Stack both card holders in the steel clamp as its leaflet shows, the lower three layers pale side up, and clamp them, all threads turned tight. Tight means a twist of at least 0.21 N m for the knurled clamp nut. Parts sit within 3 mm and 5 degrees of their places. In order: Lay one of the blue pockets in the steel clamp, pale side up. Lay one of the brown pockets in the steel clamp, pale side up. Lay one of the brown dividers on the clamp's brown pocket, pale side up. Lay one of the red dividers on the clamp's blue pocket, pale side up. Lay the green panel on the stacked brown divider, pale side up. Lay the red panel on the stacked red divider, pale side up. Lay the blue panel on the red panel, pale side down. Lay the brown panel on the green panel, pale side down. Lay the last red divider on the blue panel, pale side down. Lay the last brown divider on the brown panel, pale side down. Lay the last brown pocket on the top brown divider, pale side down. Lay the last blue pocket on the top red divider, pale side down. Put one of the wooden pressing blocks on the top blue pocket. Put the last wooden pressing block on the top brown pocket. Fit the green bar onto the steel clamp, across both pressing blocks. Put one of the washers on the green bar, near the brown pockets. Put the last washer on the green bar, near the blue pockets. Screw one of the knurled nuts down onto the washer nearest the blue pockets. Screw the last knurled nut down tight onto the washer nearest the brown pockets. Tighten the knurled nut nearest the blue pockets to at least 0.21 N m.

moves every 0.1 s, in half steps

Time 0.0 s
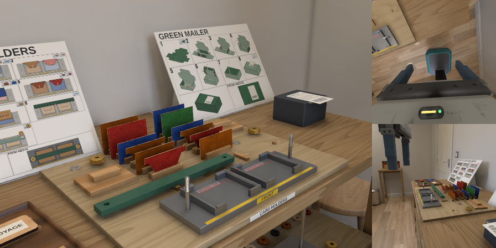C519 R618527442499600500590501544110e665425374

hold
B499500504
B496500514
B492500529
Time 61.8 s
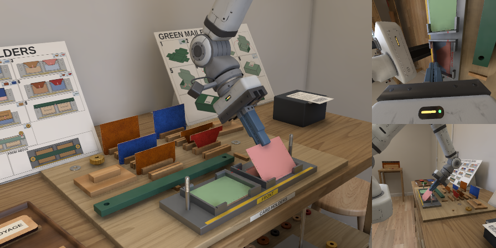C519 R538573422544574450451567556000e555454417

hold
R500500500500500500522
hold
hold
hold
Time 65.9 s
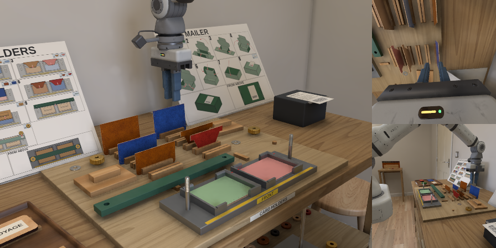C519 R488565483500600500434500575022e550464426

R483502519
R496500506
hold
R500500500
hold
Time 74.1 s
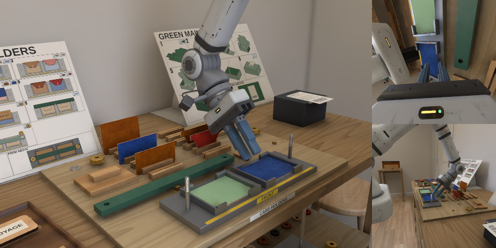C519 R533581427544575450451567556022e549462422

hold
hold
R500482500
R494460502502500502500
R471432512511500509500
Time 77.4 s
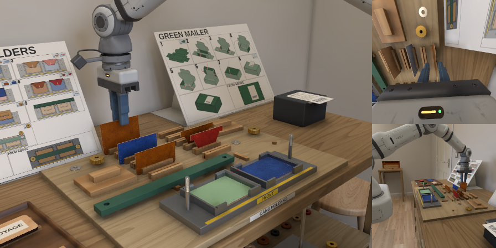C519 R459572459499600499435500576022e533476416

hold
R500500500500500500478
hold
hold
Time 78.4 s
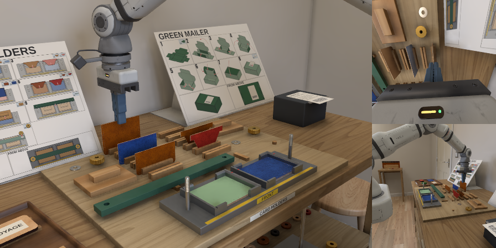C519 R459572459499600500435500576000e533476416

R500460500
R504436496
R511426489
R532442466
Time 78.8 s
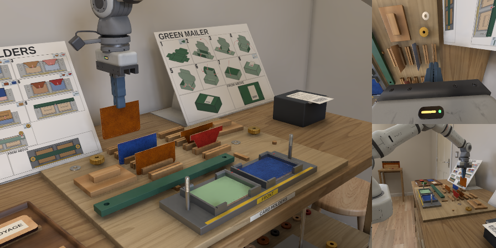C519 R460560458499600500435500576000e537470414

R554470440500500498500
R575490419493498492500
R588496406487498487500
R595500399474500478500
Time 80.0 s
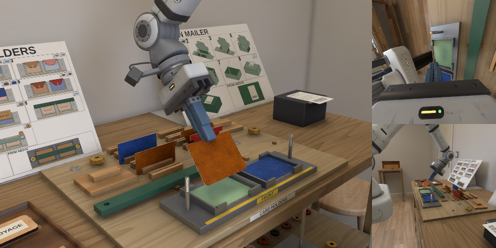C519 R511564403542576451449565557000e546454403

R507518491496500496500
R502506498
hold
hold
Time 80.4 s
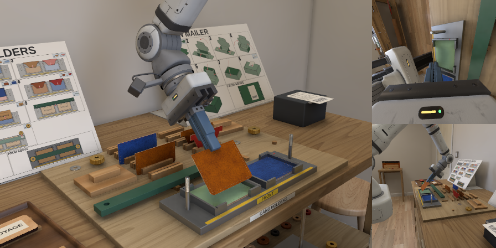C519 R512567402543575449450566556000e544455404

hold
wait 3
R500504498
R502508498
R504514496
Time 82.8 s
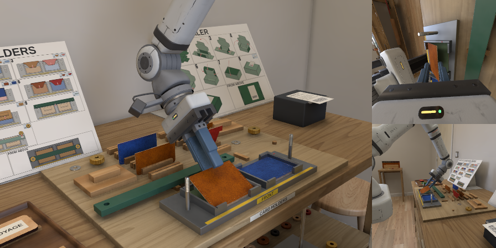C519 R511577402543575449451567556022e540461406

R491532511
R494524506
R496512504
R498504502
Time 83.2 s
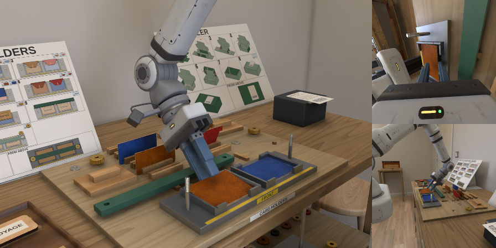C519 R510581403543575449451567556022e537465407

R498500504
R496500504
R496500504
R496500504
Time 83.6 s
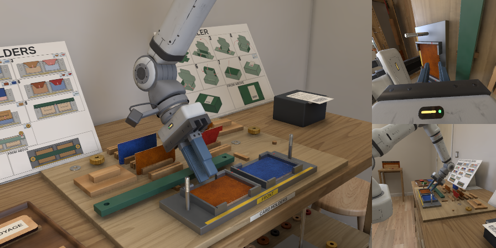C519 R509582404543575449451567556022e537466408

R496498506
R494496506
hold
hold
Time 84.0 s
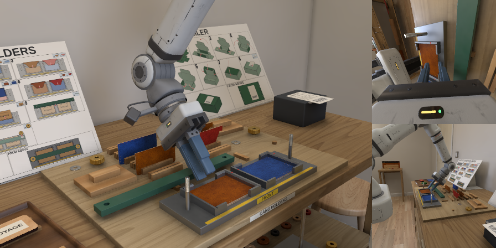C519 R508581405543575449450566556022e537466408

R500500500
hold
R500496500
R500480502
R501464508502500502500
R502454534511500509500
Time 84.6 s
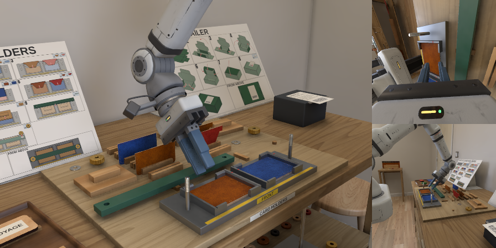C519 R508577406543575450450566556022e538463408

R506452564521500517500
R507472600532502526500
R507494626538500533500
R508504640543500537500
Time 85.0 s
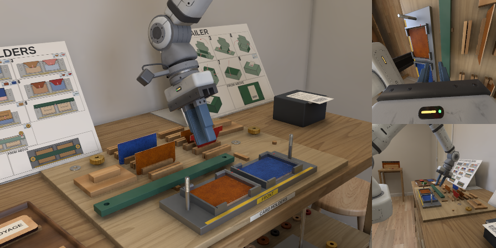C519 R509571426527591467441542568022e550453409

R507504638545500537500
R506502622540500533500
R503502600532500526500
R503502566521500517500
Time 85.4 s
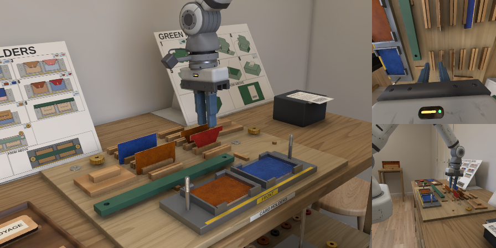C519 R510572452504600494435507576022e560448413

R500502534511500509500
hold
R500500502502500502500
hold
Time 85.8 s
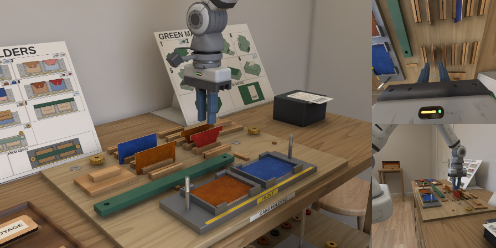C519 R510572457499600499435500576022e561448414

hold
hold
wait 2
R500506500
R500516500
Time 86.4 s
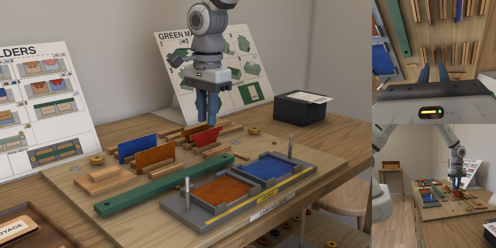C519 R510573457499600499435500576022e561448414

R500526500
R500532500
R500526500
R498514500
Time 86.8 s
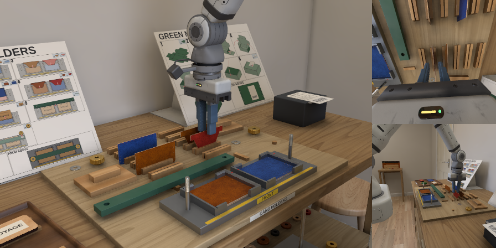C519 R510579457499600499435500576022e558451416

R500506500
hold
hold
R500498500500498500478
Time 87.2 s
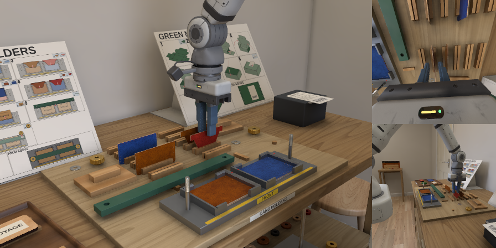C519 R510579457499600499435500576022e558451416

hold
hold
hold
hold
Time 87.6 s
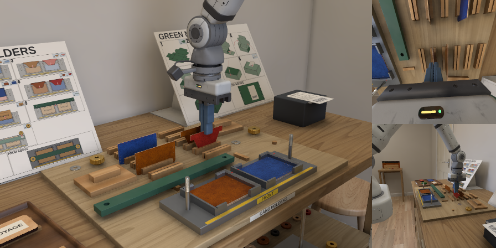C519 R510579457499600499434500575000e558451416

hold
hold
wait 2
R500482500
R502464500
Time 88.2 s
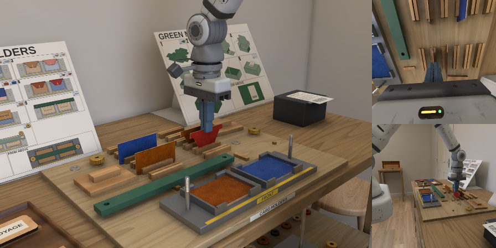C519 R510576457499600499434500575000e559450416

R504456496500500498500
R509462487496500494500
R526478464483500485500
R548490439470502476500
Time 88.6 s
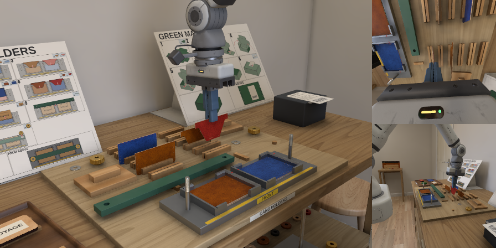C519 R515570452507599491435511575000e561447413

R566496415462500467500
R576496403455500461500
R575494401453500459500
R570494409455500463500
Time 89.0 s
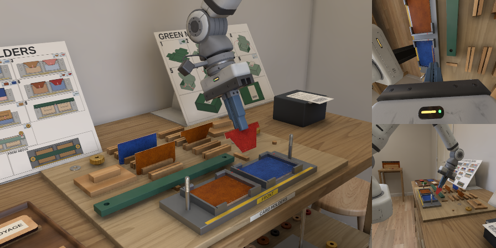C519 R530569432533586461443551565000e559449414

R555498430464500472500
R537502453477500482500
R518512477487500489500
R507520489
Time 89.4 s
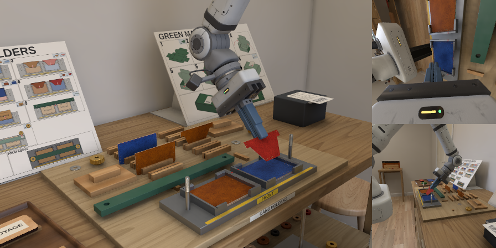C519 R537570423543575449451566556000e556452416

R502514498
hold
hold
hold
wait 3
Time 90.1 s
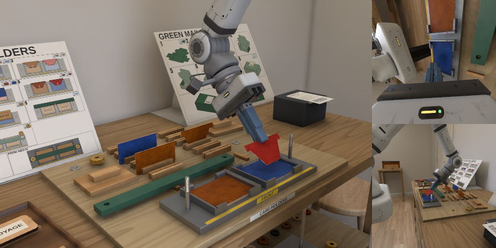C519 R537572423543575449451567556000e555454417

R502504500
R502508498
R504514496
R504518494
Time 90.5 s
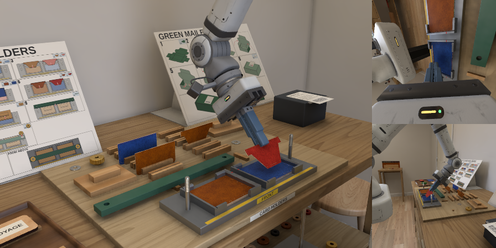C519 R538574422543575449451567556000e554454417

R504518494
R504516496
R502510498
R500506500
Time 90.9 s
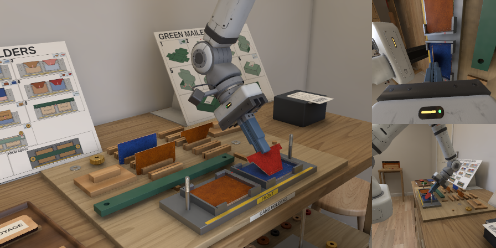C519 R538577422543575449451567556000e553456418

R500502500
R500500500500502500540
R500500500500502500540
R500500500500500500540
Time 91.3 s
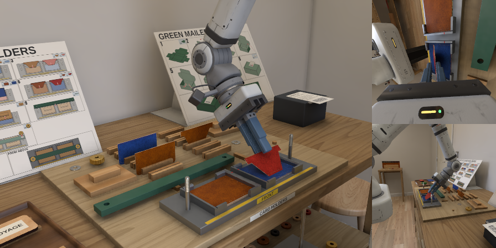C519 R538577422542574449451567556015e553456419

R500498500500500500540
R500498500500500500540
R502500500500500500539
hold
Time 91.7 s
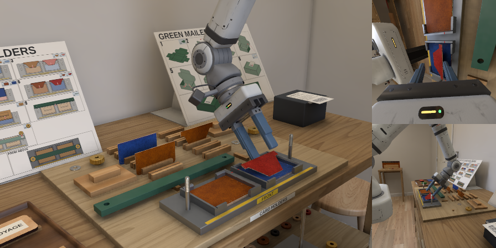C519 R538577422543574449451567556051e553456419

R500500500
hold
hold
hold
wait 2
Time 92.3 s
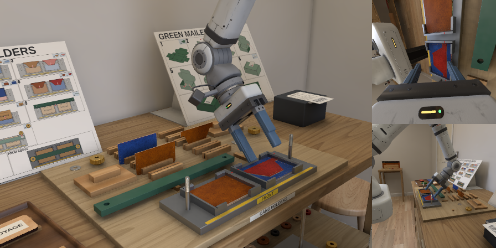C519 R538577422543574449451567556068e553456419

R500480500500500500460
R494464506502500502460
R478466528511500509460
R458478555521500519460
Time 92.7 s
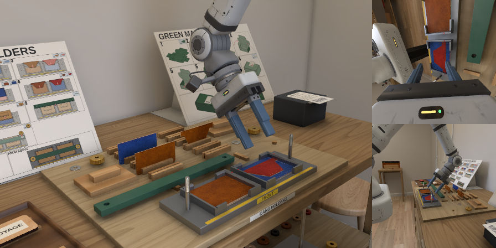C519 R535571426539579453448561560053e556453416

R436494585532500526465
R419502604540500533500
R411506612544500535500
R412504614545500537500
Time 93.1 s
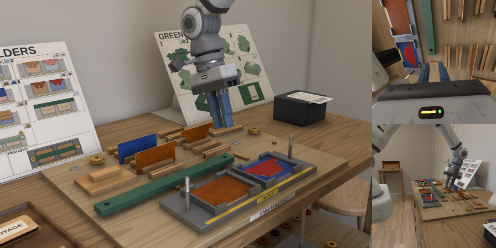C519 R517571448517596479437527573022e558451416

R421504602538500533500
R433502583532498528500
R458502553521500519500
R478500528513500509500
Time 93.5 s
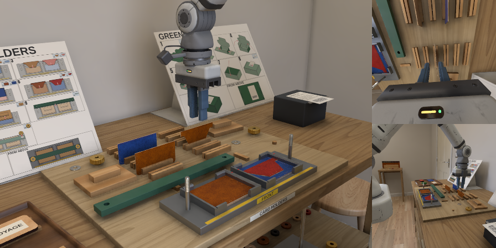C519 R505572463500600498435502576022e558452417

R493500511
R498500502502500502500
hold
hold
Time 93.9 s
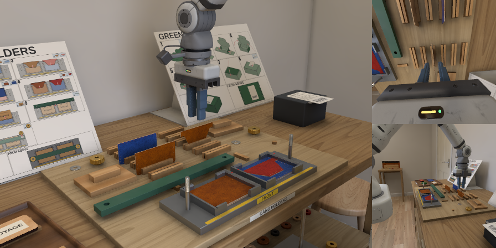C519 R505572464499600500435500576022e558452417

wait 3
R500508500
R500516500
R500528498
R500534498
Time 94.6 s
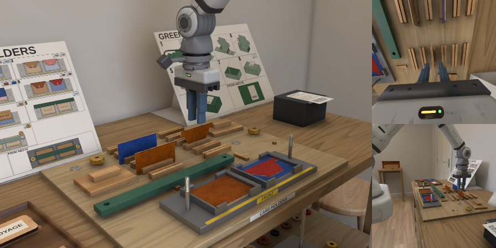C519 R505575464499600500435500576022e557453418

R500528500
R500514500
hold
hold
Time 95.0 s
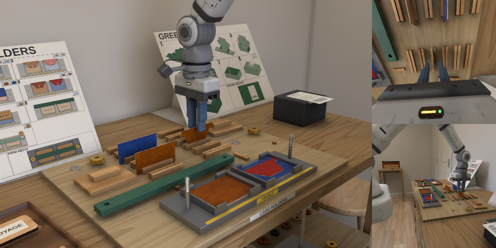C519 R505579464499600500435500576022e555455420

R500500500500500500478
hold
hold
hold
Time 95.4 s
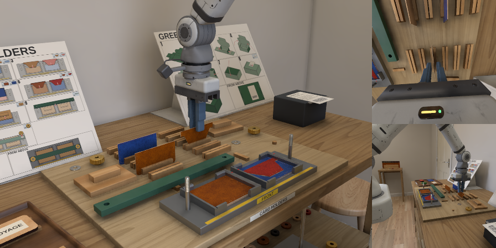C519 R505579464499600500435500576008e555455420

hold
hold
hold
hold
R500482500
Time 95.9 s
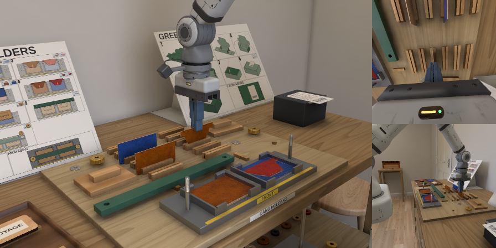C519 R505579464499600500435500576000e555455420

R500460500
R502436494
R503424484498500498500
R505444452494500494500
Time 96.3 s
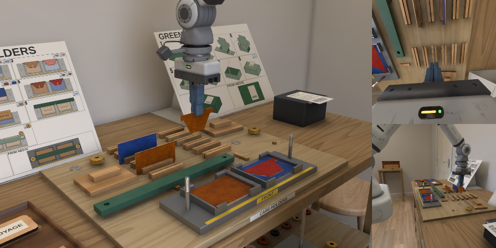C519 R505567462500600499435500576000e560449415

R508472417487500489500
R512490385477500480500
R515496367466500470500
R517498361459500465500
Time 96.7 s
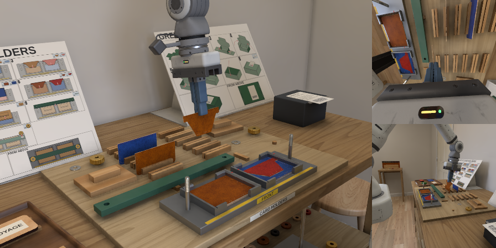C519 R507563439514598484436521574000e558446408

R518498358458500465500
R517506363460500467500
R515516375462500469500
R511534403468500474500
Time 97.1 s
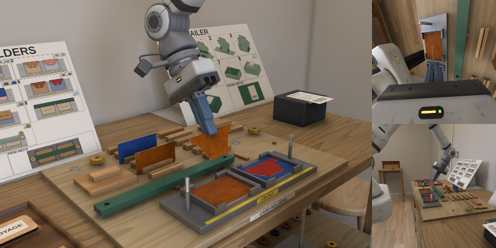C519 R511564410537583457446556562000e549451404

R508542435479500483500
R504534468489500491500
R503520488
R502510498498500500500
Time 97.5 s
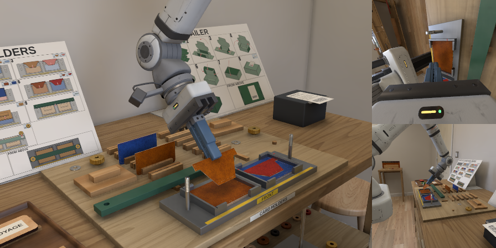C519 R512571401544575450451566556000e542457404

hold
R500500500
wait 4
R500502498
R502506498
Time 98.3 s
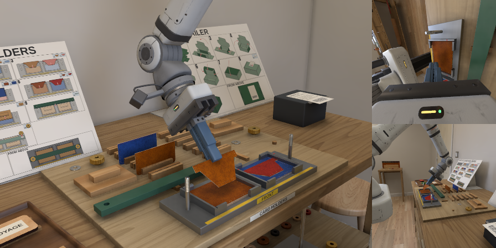C519 R512572401543575449451567556000e542458404

R504514496
R504520494
R504520494
R504516496
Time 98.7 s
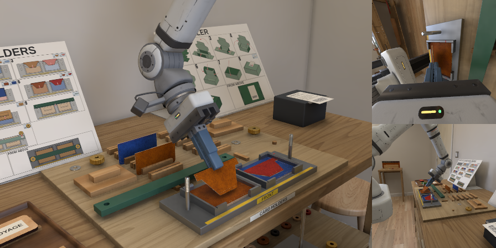C519 R513576400543575449451567556000e541459405

R504510498
R502506498
hold
R500500500500500500540
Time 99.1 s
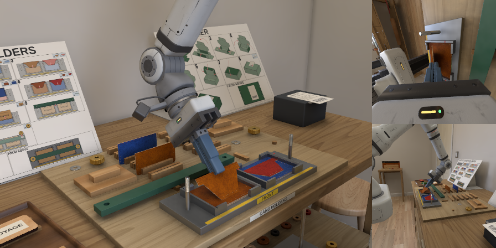C519 R513577400543575449451567556000e540460405

R500500500500500500540
R500500500500500500540
R500500500500500500540
R500498500500500500540
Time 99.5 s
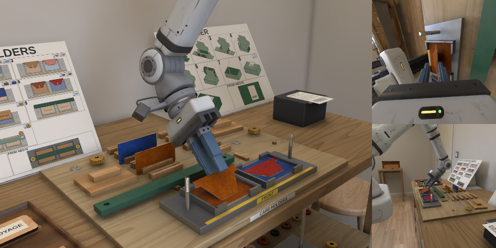C519 R513577400543574449451567556026e540460405

R500498500500500500540
hold
hold
hold
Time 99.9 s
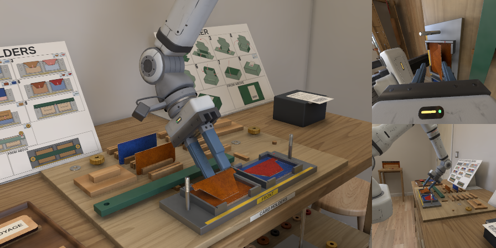C519 R513577400544574449451567556041e540460405

hold
hold
hold
hold
hold
